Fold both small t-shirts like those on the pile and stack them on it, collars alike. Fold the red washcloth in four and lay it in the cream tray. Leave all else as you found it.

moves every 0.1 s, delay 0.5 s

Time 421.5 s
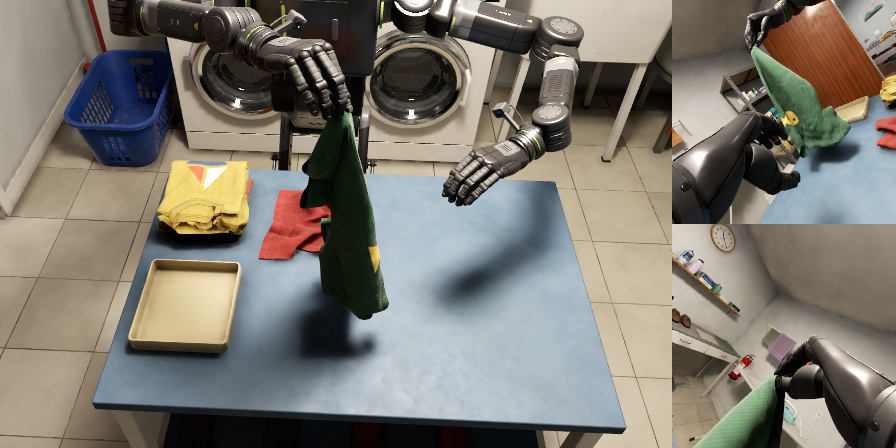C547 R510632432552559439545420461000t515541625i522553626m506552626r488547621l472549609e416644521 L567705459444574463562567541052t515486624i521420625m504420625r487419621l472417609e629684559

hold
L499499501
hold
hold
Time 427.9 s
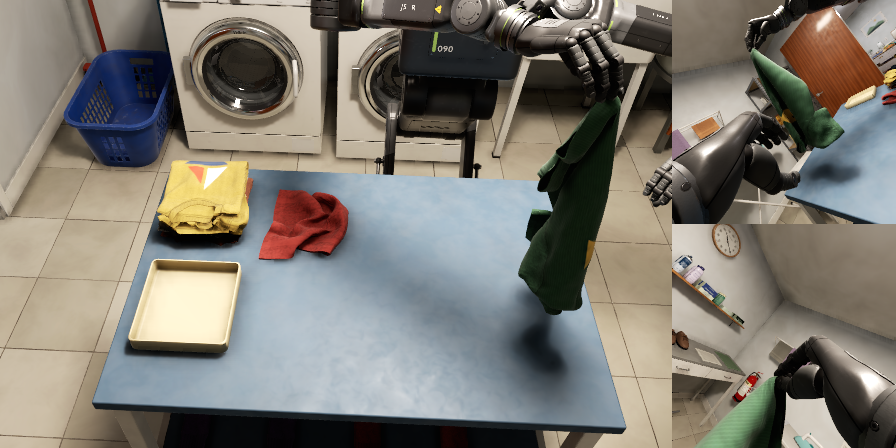C547 R600627430553557438543418461000t515542625i522553626m505552626r488547621l472549609e506641518 L656704458441571462559571539052t515486624i521420625m504420625r487419621l472417609e716685558

R497495502499500499500 L496498501
R495491501498501498500 L494498501499500501500
R493486501498501497500 L490498500498500502500
R492482501497502497500 L487498499498500503500
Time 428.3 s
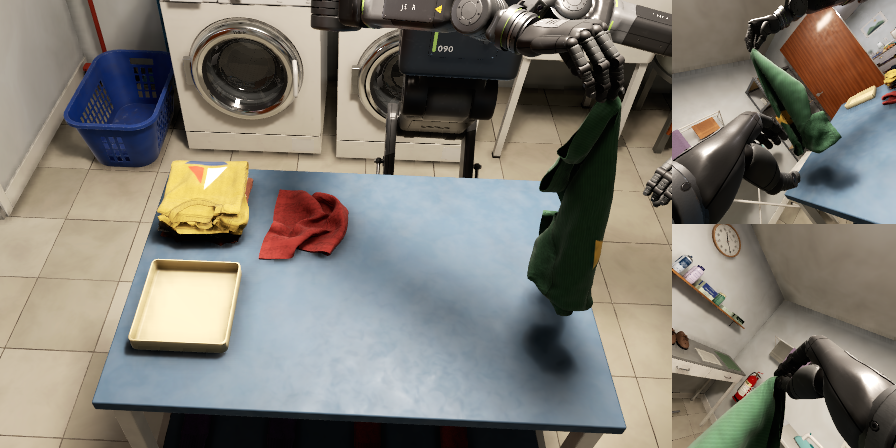C547 R600627430553557438543418461000t515542625i522553626m505552626r488547621l472549609e506641518 L656704458441571462559571539052t515486624i521420625m504420625r487419621l472417609e716685558

R490477501496502496500 L483498499498500503500
R488473501495503495500 L480498499497500504500
R486471501494503494500 L479498499497500504500
R486471500494503494500 L479498499497500504500
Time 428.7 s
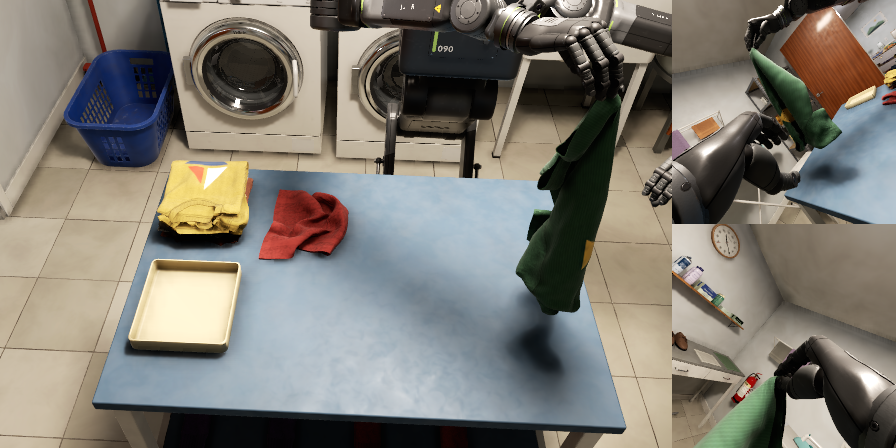C547 R599624430554555436541417462000t515542625i522553626m505552626r488547621l472549609e506641518 L655704457440570461558572538052t515486624i521420625m504420625r487419621l472417609e716685558

R486471500494503494500 L479497498497501504500e494518493
R487472500494503494500 L479498498497501504500e493521493
R489475500495502495500 L481498499497500504500e493520494
R490479500496502495500 L484498499498500503500e494515496
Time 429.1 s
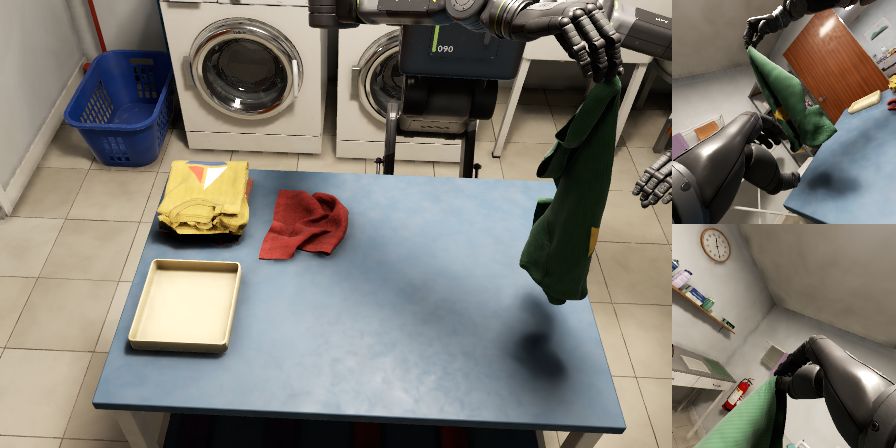C547 R596616430554549432536413466000t515542625i522553626m505552626r488547621l472549609e504641518 L649703457437566459555575536052t515486624i521420625m504420625r487419621l472417609e715689556

R493483502497501496500 L488498500498500503500e495512497
R494488502497501497500 L491498500e496510498
R496492501
L497498501
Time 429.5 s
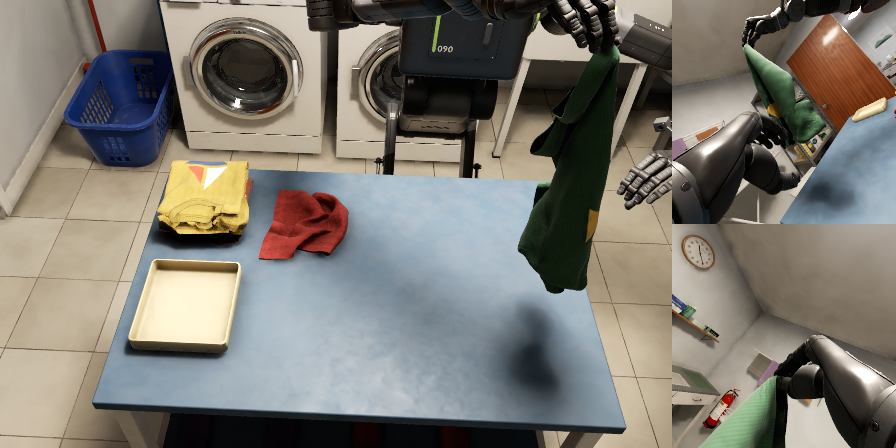C547 R591605429555539426528408471000t515542625i522553626m505552626r488547621l472549609e504642518 L641703455433561457551579533052t515486624i521420625m504420625r487419621l472417609e712696554

hold
hold
hold
hold
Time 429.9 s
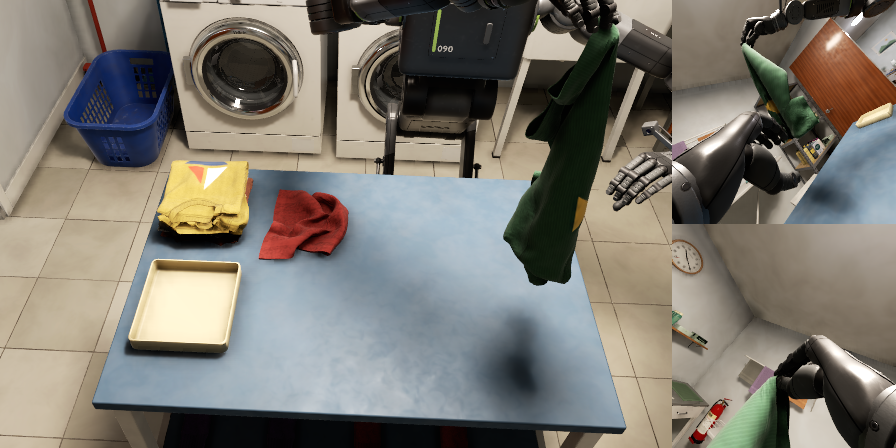C547 R589599429556534424523406475000t515542625i522553626m505552626r488547621l472549609e505643518 L637703455431558456549582531052t515486624i521420625m504420625r487419621l472417609e711700553

hold
R498499502
hold
hold
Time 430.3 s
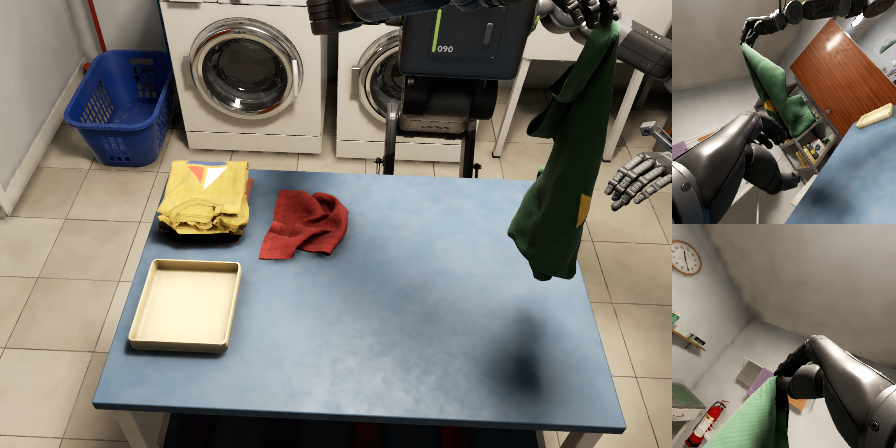C547 R588599428556534424523406475000t515542625i522553626m505552626r488547621l472549609e505642518 L636703455431558456549582531052t515486624i521420625m504420625r487419621l472417609e711700553

hold
hold
hold
hold
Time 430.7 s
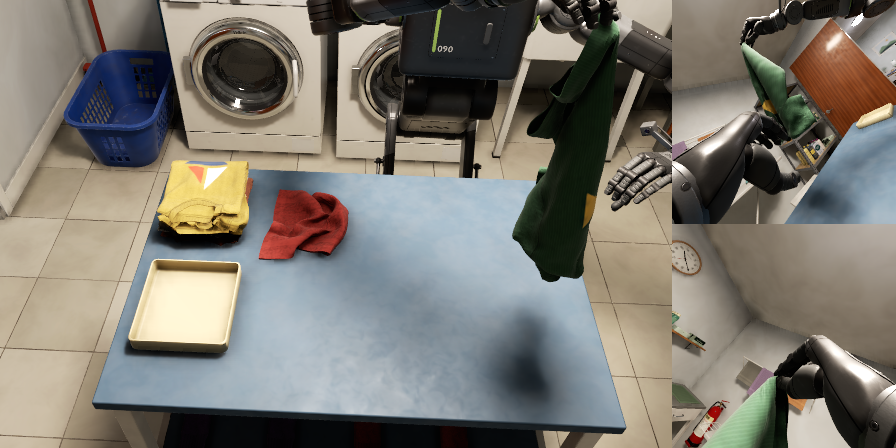C547 R588599428556534424523406475000t515542625i522553626m505552626r488547621l472549609e505643518 L636703455431558456549582531052t515486624i521420625m504420625r487419621l472417609e711700553

hold
hold
hold
hold
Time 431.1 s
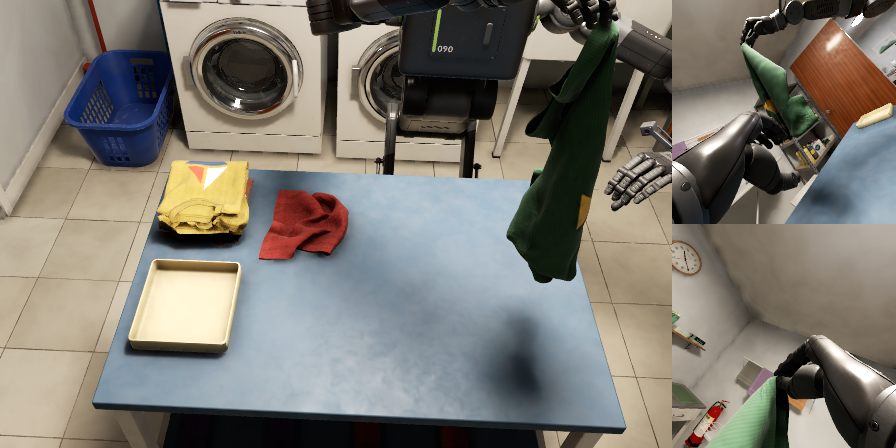C547 R588599429556534424523406475000t515542625i522553626m505552626r488547621l472549609e505643518 L636703455431558456549582531052t515486624i521420625m504420625r487419621l472417609e711700553

hold
hold
hold
hold
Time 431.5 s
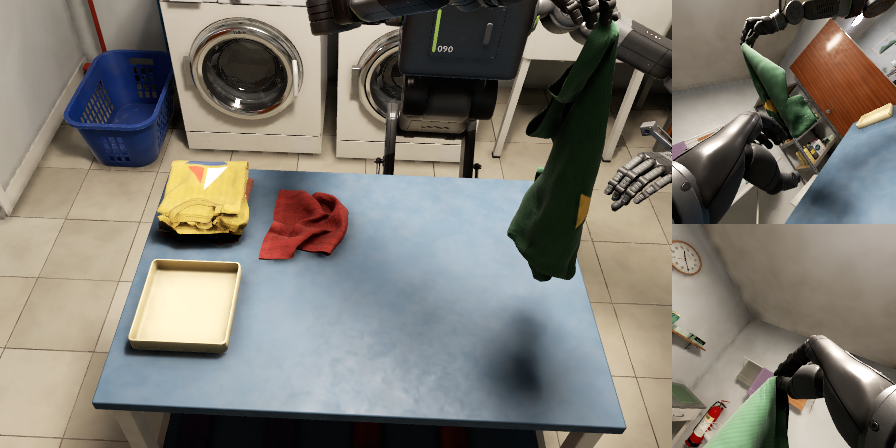C547 R588599428556534424523406475000t515542625i522553626m505552626r488547621l472549609e505643518 L636703455431558456549582531052t515486624i521420625m504420625r487419621l472417609e711700553

hold
hold
hold
hold
hold
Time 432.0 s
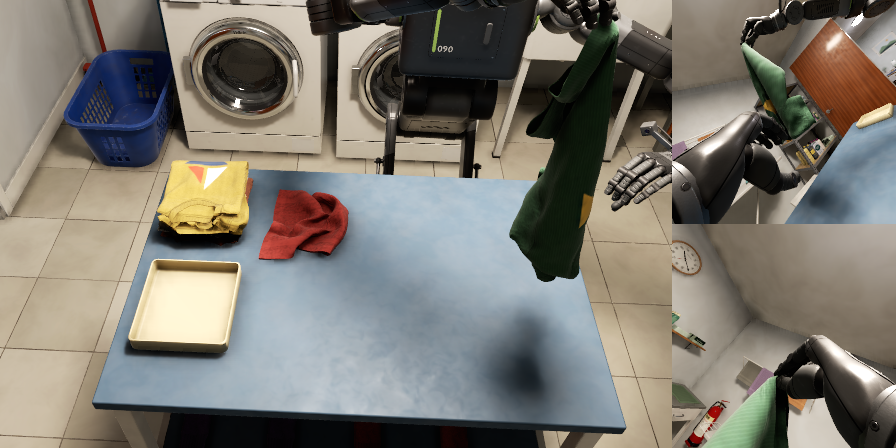C547 R588599428556534424523406475000t515542625i522553626m505552626r488547621l472549609e505643518 L636703455431558456549582531052t515486624i521420625m504420625r487419621l472417609e711700553

hold
hold
hold
hold
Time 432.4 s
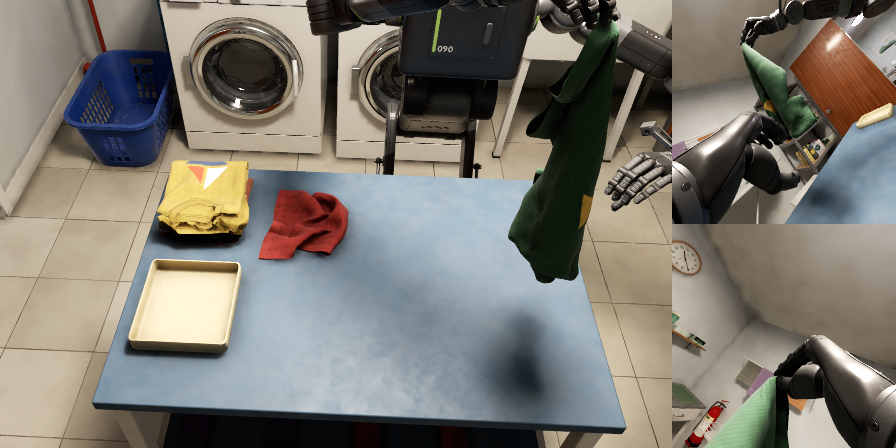C547 R588599428556534424523406475000t515542625i522553626m505552626r488547621l472549609e505643518 L636703455431558456549582531052t515486624i521420625m504420625r487419621l472417609e711700553

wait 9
L499499500501501500500t500501500i500499500m500499500r500499500l500499500
L500499499503502500500t500507500i500494500m500494500r500493500l501496501
L501499498505503500500e496502492
L501499497507503500500l501498500
L501499496509504501500l500498499e494503489
L501500495511505501500e492504486
L501501494513505501500e490507484
L501500494513505501500e490506484
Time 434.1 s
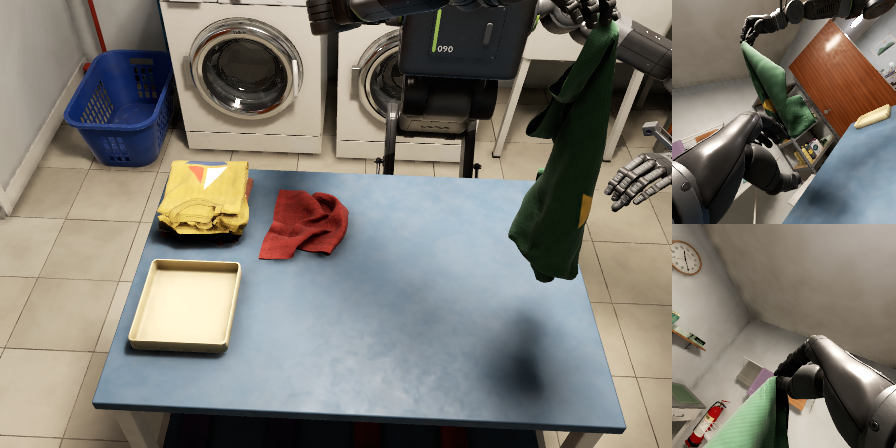C547 R588599429556534424523406475000t515542625i522553626m505552626r488547621l472549609e505643518 L637703454430559460549581533061t515492624i521415625m504415625r487414621l473413610e710700551

L501500494513505502500
L501500494513504503500
L500501495513504503500
L500501495513504503500
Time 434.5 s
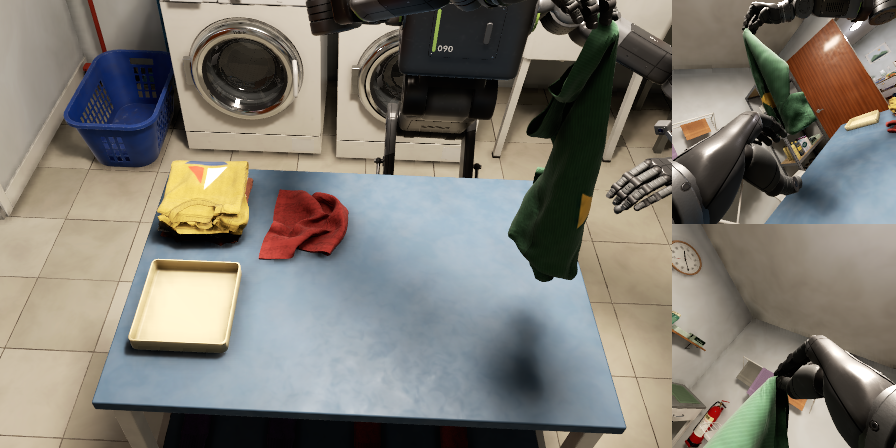C547 R588599428556534424523406475000t515542625i522553626m505552626r488547621l472549609e504643518 L637704452427563475551575542064t515493624i521414625m504414625r487413621l472411609e707702546

L500500495513503504500
L500501494514503504500
L500501494514503505500
L499501494514502505500e487505486
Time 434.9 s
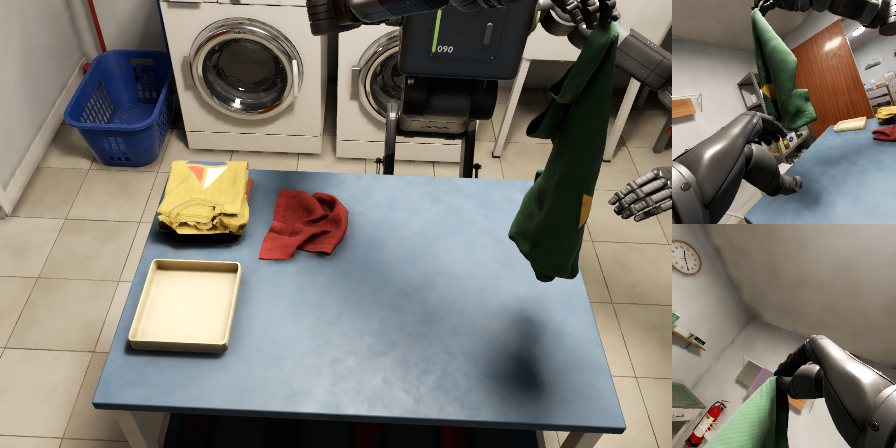C547 R588599428556534424523406475000t515542625i522553626m505552626r488547621l472549609e505643518 L638704451424564489551570551064t515493624i521414625m504414625r487413621l472411609e704702540

L499501495513501506500
L499501495514501506500
L500502495514501507500
L500501495514501507500e487508489
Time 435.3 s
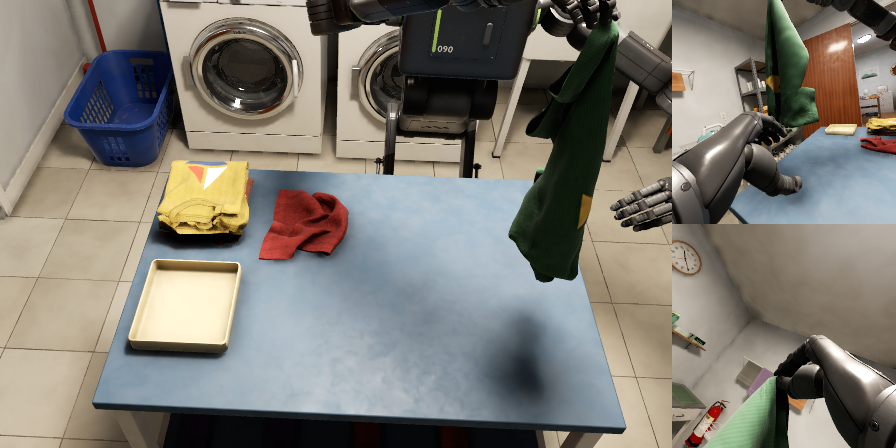C547 R588599428556534424523406475000t515542625i522553626m505552626r488547621l472549609e505643518 L638705448420560504550562561064t515493624i521414625m504414625r487413621l472411609e700702535

L499502495513500508500
L498501495513500508500
L498501495513500509500e487509493
L498501496514499509500e488510494
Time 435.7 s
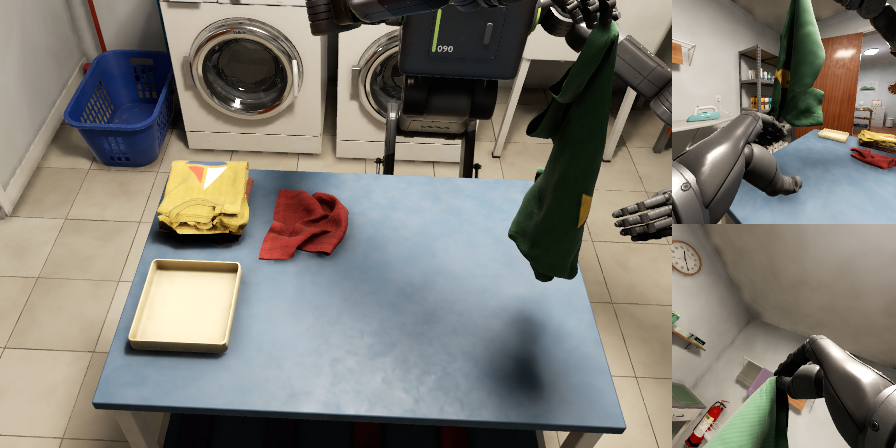C547 R588599429556534424523406475000t515542625i522553626m505552626r488547621l472549609e504643518 L638706446416551516546554571064t515493624i521414625m504414625r487413621l472411609e696704531

L498503496514499510500e488512496
L498502496513498510500e489512497
L496502496513498511500e489513499
L496502496513497511500e490514501
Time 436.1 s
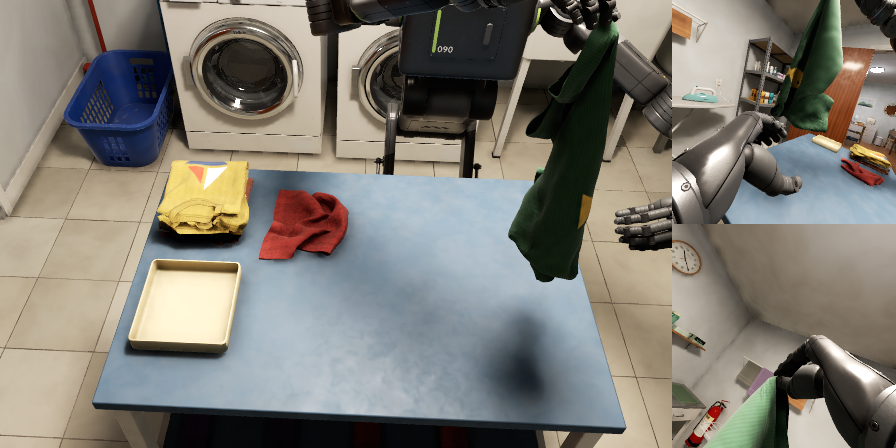C547 R588599428556534424523406475000t515542625i522553626m505552626r488547621l472549609e504643518 L638706444411538524541545580064t515493624i521414625m504414625r487413621l472411609e691707527

L495502496512497511500e490514502
L495502497512496512500e491516504
L494501497512496512500e491517506
L494502497512495513500e491519507
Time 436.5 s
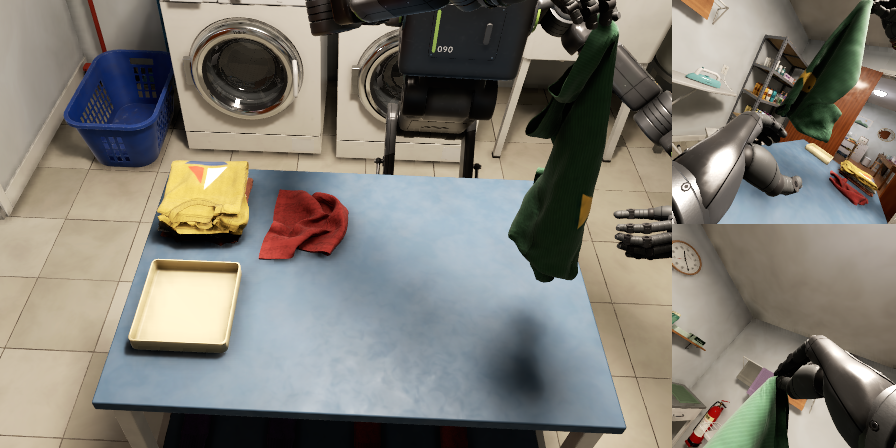C547 R588599428556534424523406475000t515542625i522553626m505552626r488547621l472549609e505642518 L637707442406520528533534588064t515493624i521414625m504414625r487413621l472411609e687712527

L494502497512495513500e491519508
L494502497512495513500e490520510
L493502497512494514500e488522511
L493502498511493514500e489521512
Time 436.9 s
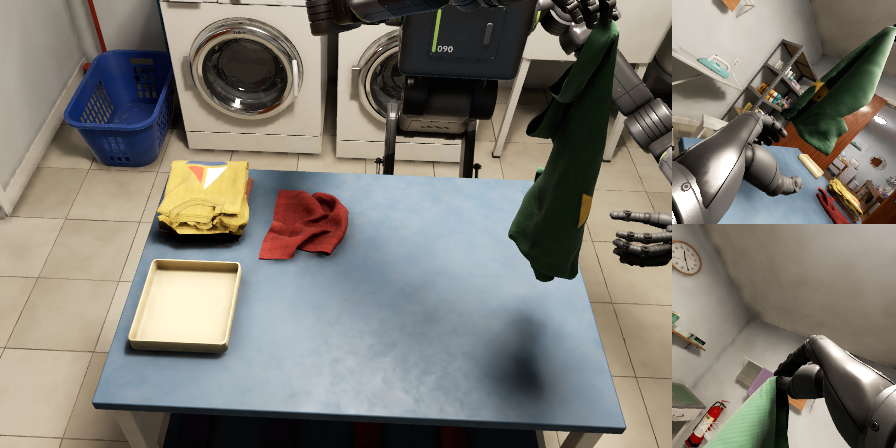C547 R588599428556534424523406475000t515542625i522553626m505552626r488547621l472549609e504642518 L635707440403498524523522595064t515493624i521414625m504414625r487413621l472411609e684718528

L493501499509494512500e491518512
L494500499507495510500e490515509
L495500499506496508500e489514507
L496500500504497506500e490511505
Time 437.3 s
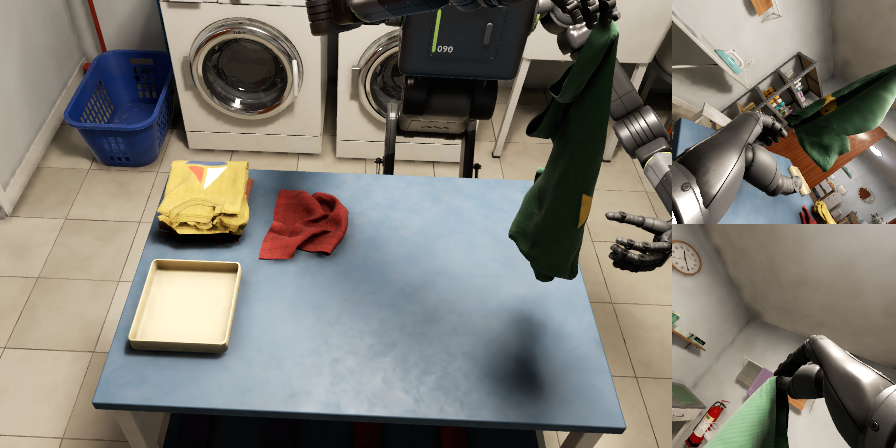C547 R588599428556534424523406475000t515542625i522553626m505552626r488547621l472549609e505643518 L633708438403480516514511598064t515493624i521414625m504414625r487413621l472411609e680726532

L498499500502498503500
L498499501
hold
hold
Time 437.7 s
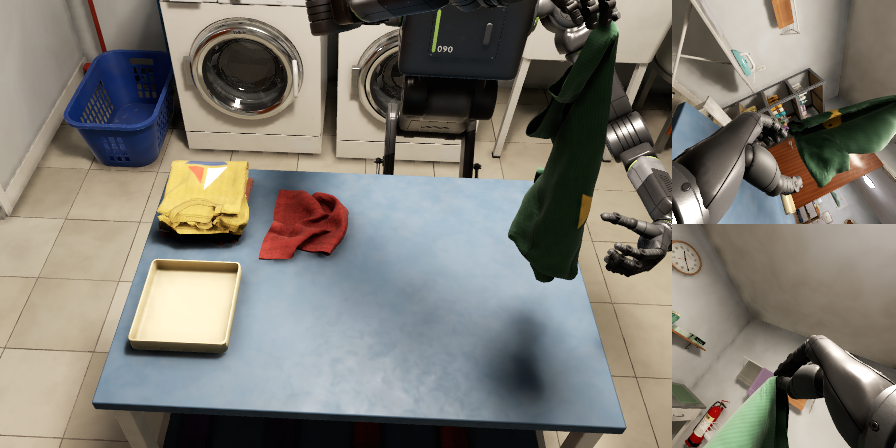C547 R588599429556534424523406475000t515542625i522553626m505552626r488547621l472549609e505642518 L631708437407465506506502600064t515493624i521414625m504414625r487413621l472411609e676732536

hold
hold
hold
L499498501
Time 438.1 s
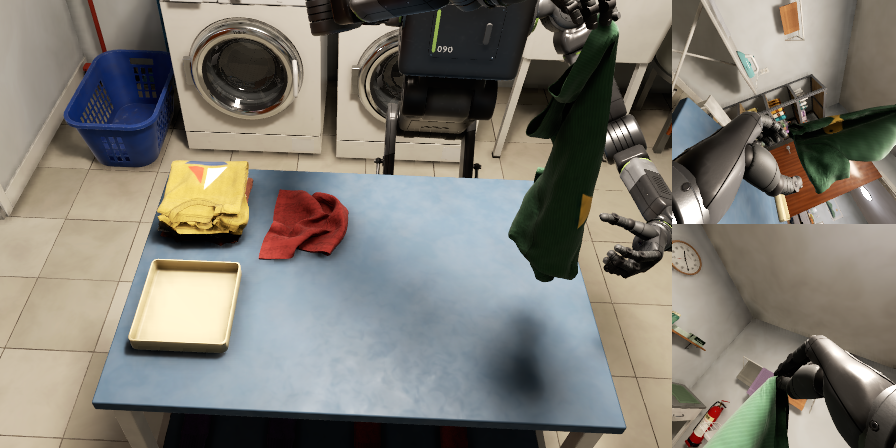C547 R588599428556534424523406475000t515542625i522553626m505552626r488547621l472549609e505642518 L631708437408462504504500600064t515493624i521414625m504414625r487413621l472411609e675734537

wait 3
L499498501502501501500
L499498501504502502500
L498499501507504503500
L498499501510505503500
L498499501513506504500
L498499502514507505500
L497500502515508506500
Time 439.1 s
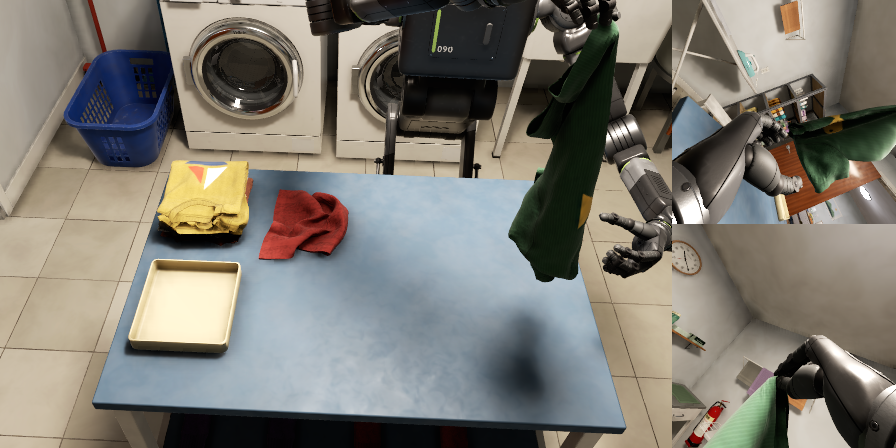C547 R588599428556534424523406475000t515542625i522553626m505552626r488547621l472549609e505643518 L631708437408461504506497600064t515493624i521414625m504414625r487413621l472411609e675734537

L496500501516508506500
L496500501516508505500
L496499501516508505500
L496499501516508506500
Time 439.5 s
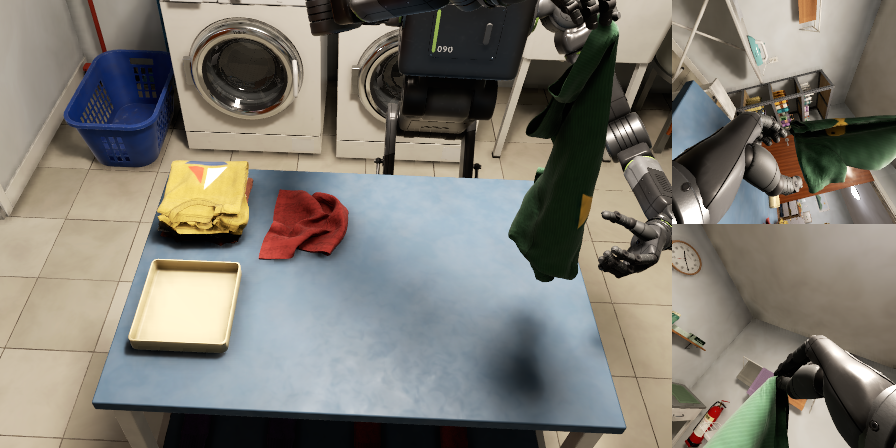C547 R588599428556534424523406475000t515542625i522553626m505552626r488547621l472549609e505643518 L630708437411454505515480597064t515493624i521414625m504414625r487413621l472411609e678732537

L496499501516508506500e500496496
L494500501516508506500e498497495
L494499501516508505500
L493499501516508505500
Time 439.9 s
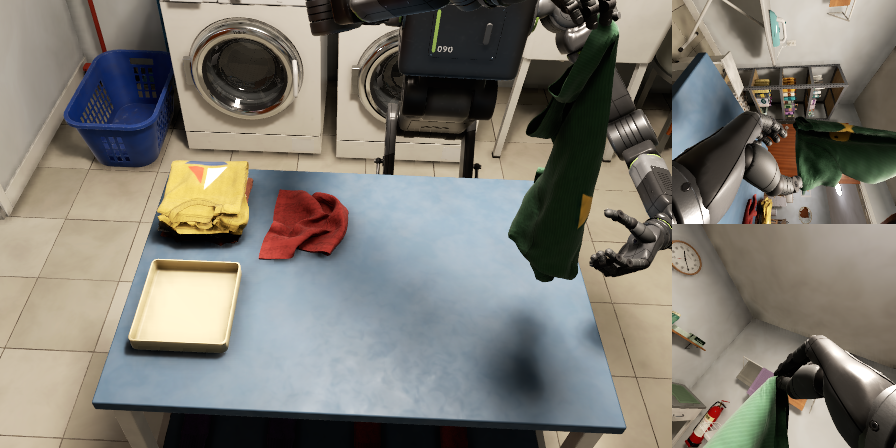C547 R588599428556534424523406475000t515542625i522553626m505552626r488547621l472549609e505643518 L629708437416447503528461588064t515493624i521414625m504414625r487413621l472411609e681729536

L494499501516508505500
L493499501516508506500
L493499501516509506500
L493499501516509506500
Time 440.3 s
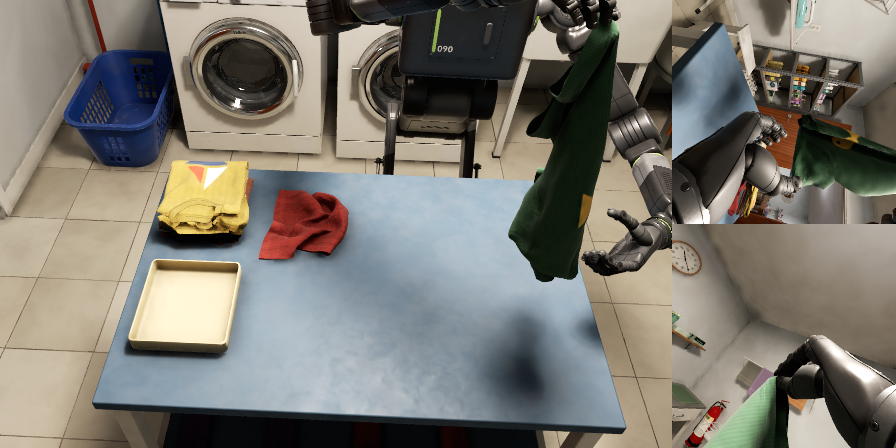C547 R588599428556534424523406475000t515542625i522553626m505552626r488547621l472549609e505642518 L628708436420440500539448576064t515493624i521414625m504414625r487413621l472411609e681727535

L492498501515508506500
L492498501516508505500e494500494
L492499501516508505500e493500494
L492499501516508506500
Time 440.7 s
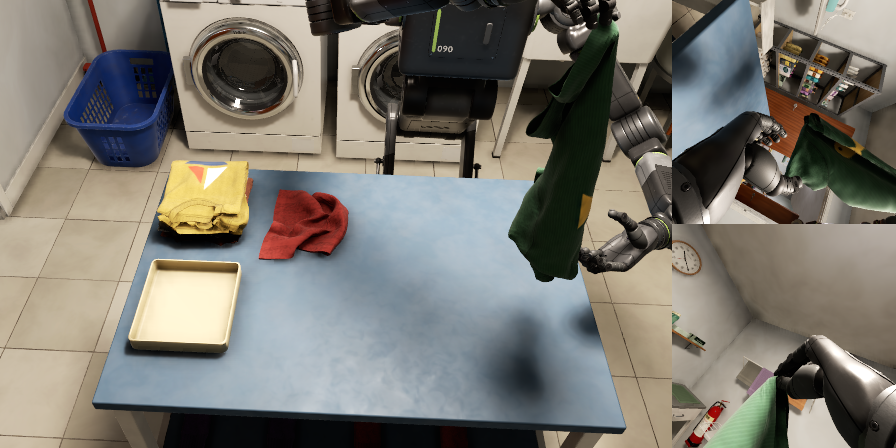C547 R588599428556534424523406475000t515542625i522553626m505552626r488547621l472549609e505643518 L626708436425434494552435556064t515493624i521414625m504414625r487413621l472411609e682725533

L491498501515508506500
L490499501516508506500
L491498500516508505500
L490498501516508506500e490500492
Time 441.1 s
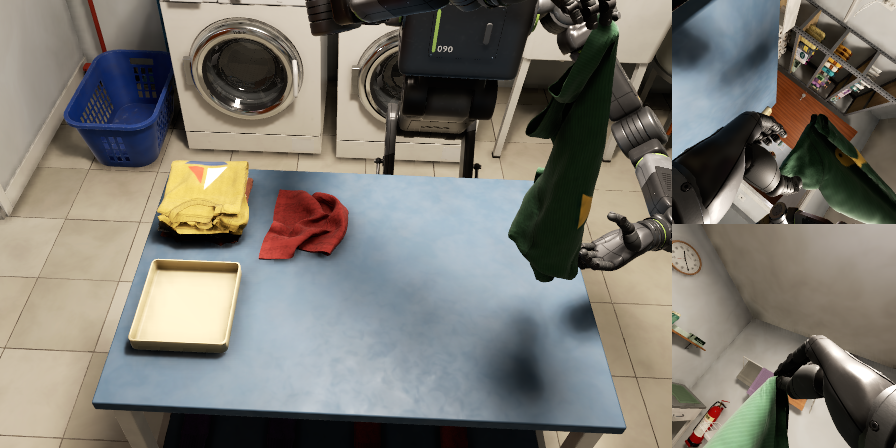C547 R588599428556534424523406475000t515542625i522553626m505552626r488547621l472549609e505643518 L624708436428431489561430537064t515493624i521414625m504414625r487413621l472411609e680724531

L491498500516508506500e489501492
L490499501516508506500
L490498500516508505500
L490497500516508505500e487500492
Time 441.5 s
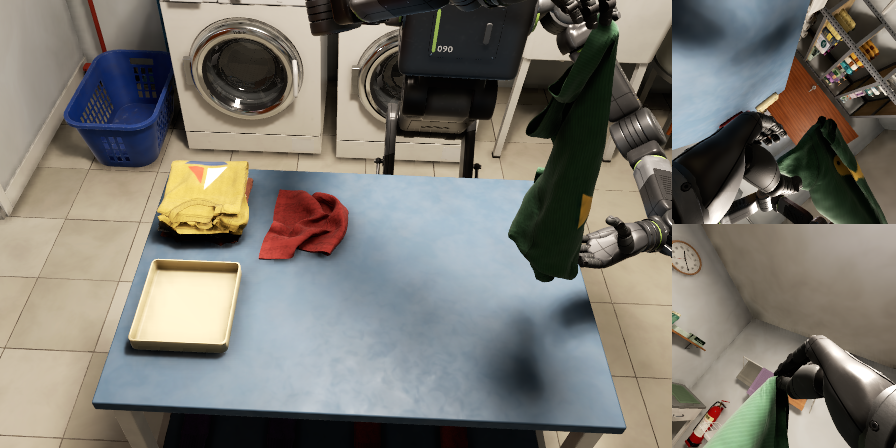C547 R588599428556534424523406475000t515542625i522553626m505552626r488547621l472549609e505643518 L620708435433429480571430512064t515493624i521414625m504414625r487413621l472411609e679723528

L490497500515509506500e486500493
L490498500516508506500
L489498500515508506500
L489496499512506504500
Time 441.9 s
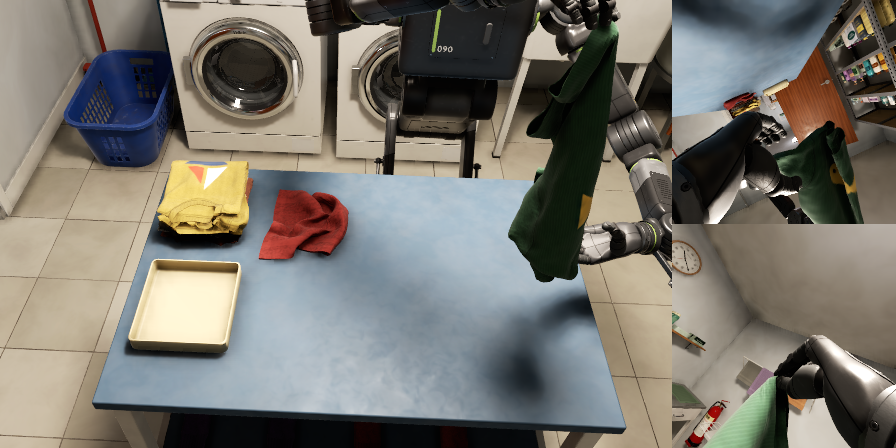C547 R588599428556534424523406475000t515542625i522553626m505552626r488547621l472549609e505643518 L617708435436429472575435492064t515493624i521414625m504414625r487413621l472411609e675723526

L488494498508505503500e488499493
L486489495505503502500e485499492
L485484493502501501500e485496490
L484481492
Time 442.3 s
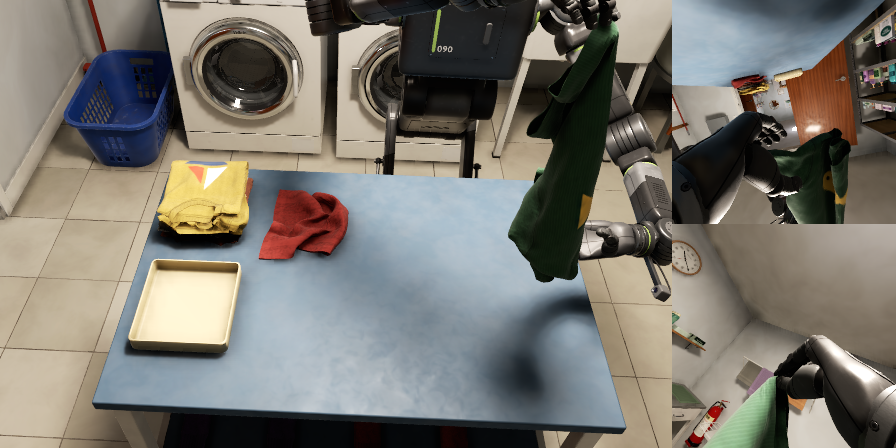C547 R588599428556534424523406475000t515542625i522553626m505552626r488547621l472549609e505643518 L614708434438431464578445471064t515493624i521414625m504414625r487413621l472411609e671723523

L486483492
L489486494
L493489496
L496494499
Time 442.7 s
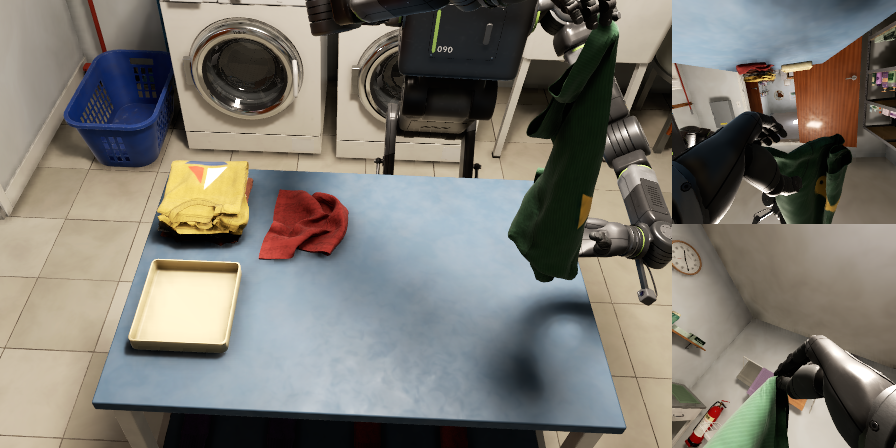C547 R588599428556534424523406475000t515542625i522553626m505552626r488547621l472549609e505642518 L608703431438432462578450463064t515493624i521414625m504414625r487413621l472411609e666722520

hold
hold
hold
hold
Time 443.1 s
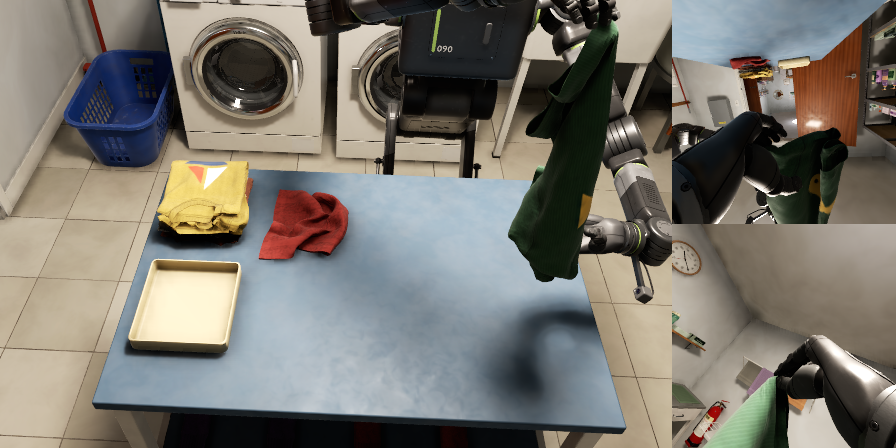C547 R588599428556534424523406475000t515542625i522553626m505552626r488547621l472549609e505642518 L605699429438432461578450463064t515493624i521414625m504414625r487413621l472411609e664720517

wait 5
L497498501t500494500i500506500m500505500r500505500l500506500
L495498500
L493497500i500506500m500505500r500505500l500505500
L493497499t500496500i500505500m500505500r500505500l500505500
L493497499t500496500i500505500m500505500r500505500l500506500
L494498500t500496500i500505500m500505500r500505500l500505500
Lt500496500i500504500m500505500r500505500l500505500
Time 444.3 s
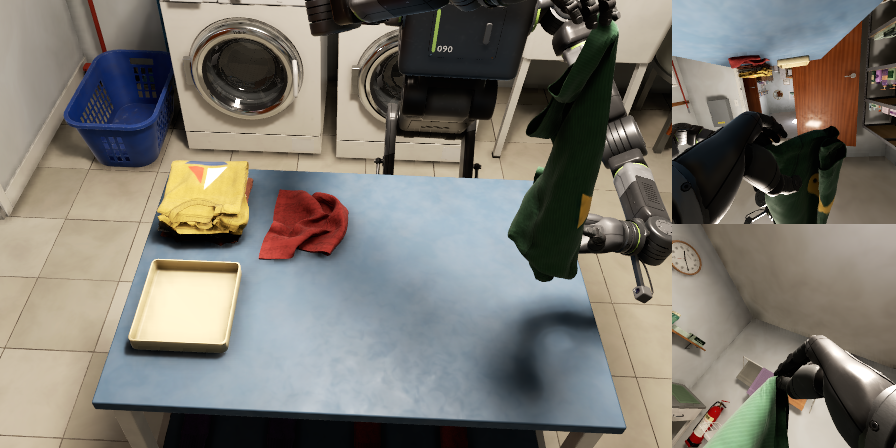C547 R588599428556534424523406475000t515542625i522553626m505552626r488547621l472549609e505642518 L604699428438432461578450463056t515489624i521418625m504418625r487416621l473416609e663719517

Lt500496500i500504500m500505500r500505500l500505500
Lt500496500i500504500m500504500r500505500l500505500
Lt500496500i500504500m500504500r500505500l500505500
Lt500496500i500504500m500504500r500505500l500505500
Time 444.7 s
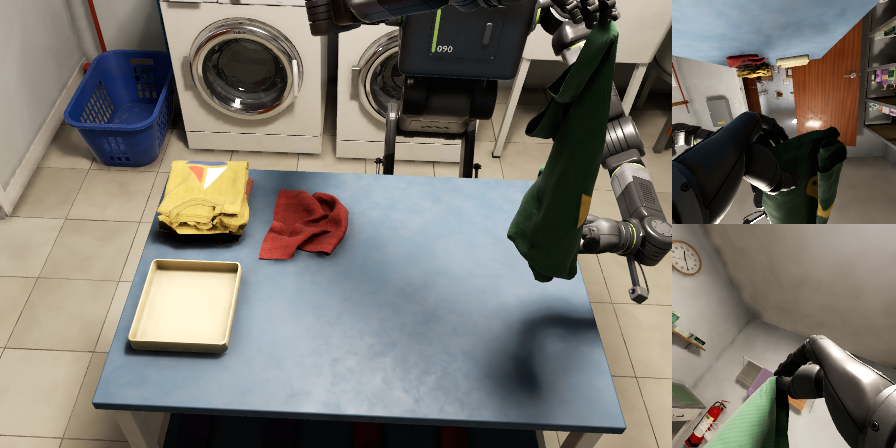C547 R588599428556534424523406475000t515542625i522553626m505552626r488547621l472549609e505642518 L601698428438432461578450463046t515485624i521424625m504424625r487422621l472423609e661719516

Lt500495500i500504500m500504500r500505500l500505500
Lt500495500i500504500m500504500r500505500l500505500
Lt500495500i500504500m500504500r500505500l500505500
Lt500495500i500504500m500504500r500505500l500505500
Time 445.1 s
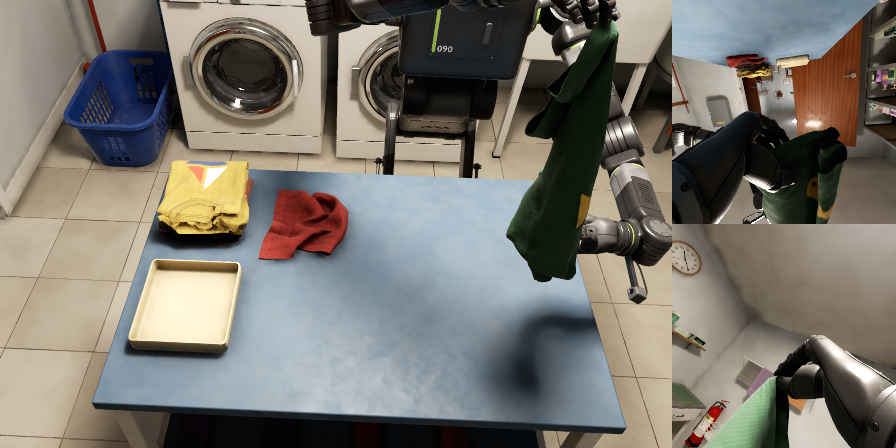C547 R588599428556534424523406475000t515542625i522553626m505552626r488547621l472549609e505642518 L601698428438432461578450463035t515480624i521430625m504429625r487429621l472429609e661719516

Lt500495500i500504500m500504500r500505500l500505500
L499498501t500495500i500504500m500504500r500505500l500505500
Lt500495500i500504500m500505500r500505500l500505500
Lt500495500i500504500m500505500r500505500l501505500
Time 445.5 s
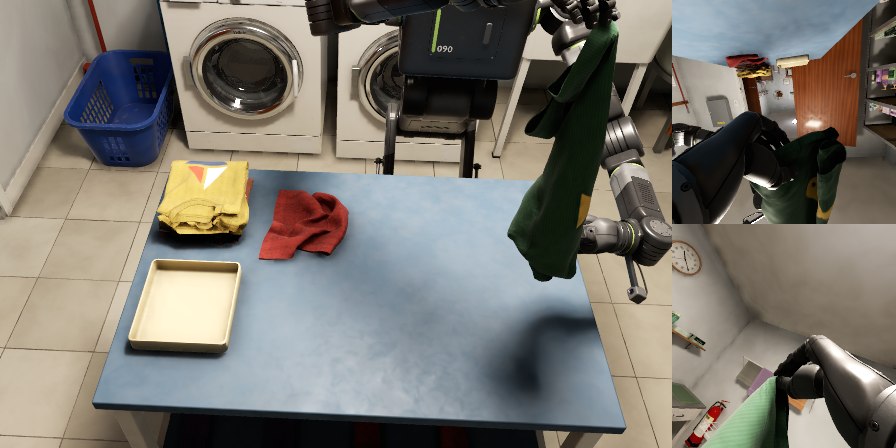C547 R588599428556534424523406475000t515542625i522553626m505552626r488547621l472549609e505642518 L601698428438432461578450463025t515474624i521435625m504434625r487435621l472435609e661719516

Lt500495500i500505500m500505500r500505500l501505500
Lt499495500i500505500m500505500r500505500l500505500
Lt499495500i500505500m500505500r500505500l500505500
Lt500495500i500505500m500505500r500505500l500505500
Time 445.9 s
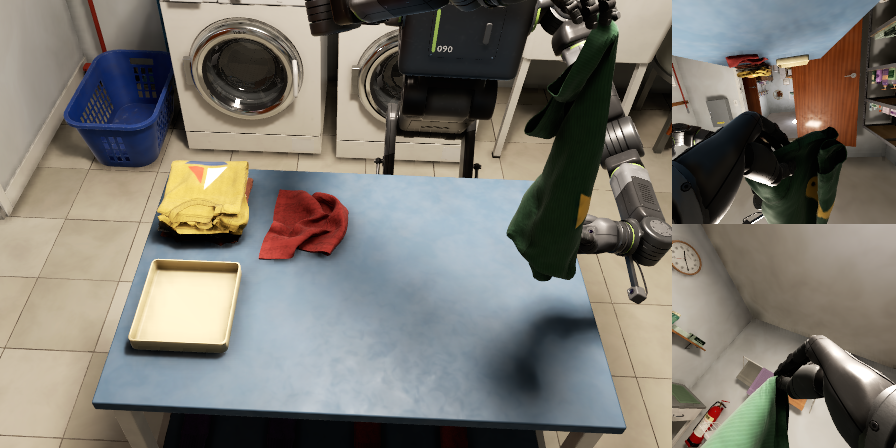C547 R588599428556534424523406475000t515542625i522553626m505552626r488547621l472549609e505642518 L601698428438432461578450463012t516468625i521440625m504441625r487442622l472443609e661719516

Lt500494500i500505500m500505500r500505500
Lt500494500i500506499m500505500
Lt500492499i500507498m500505500
Lt501488496i499508497m500503498
